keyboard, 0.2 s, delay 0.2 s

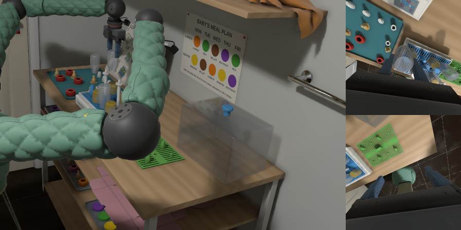R -43 485 1225, 0 100 0, 31 0 -95, 110. L -217 570 1824, -1 100 1, 67 1 -74, 47. Camera 798, 4 42 90, 99 -10 0

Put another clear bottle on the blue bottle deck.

L> d16 f4 s41 e4 x9
